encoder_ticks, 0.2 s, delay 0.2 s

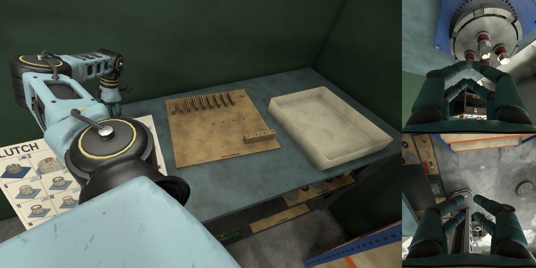R joints 95 64 -84 113 -84 98 -23, 434 -258 274, 0 0 -100, -30 -95 0, 15, tips 19 -16 131, 19 15 131, -19 16 131, -19 -16 131. L joints 85 111 -111 61 -89 88 -124, 64 723 120, -38 -11 -92, 28 -96 0, 6, tips 18 12 130, 19 -10 131, -19 -8 129, -19 2 128. Torso joints 743. Base. Head 58 49. Camera 92 69 640, 34 56 -75, 85 -52 0
3128,2774,1089,3332,1090,3167,1784,15,19,-16,131,19,15,131,-19,16,131,-19,-16,131,3016,3313,786,2746,1032,3044,639,6,18,12,130,19,-10,131,-19,-8,129,-19,2,128,743,0,0,2048,2713,2602

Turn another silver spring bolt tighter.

3128,2775,1089,3332,1090,3167,1783,15,19,-16,130,19,15,131,-19,16,131,-19,-15,130,3017,3345,800,2810,979,3024,560,0,18,-9,118,19,24,106,-19,21,109,-19,-25,108,743,0,0,2048,2712,2602
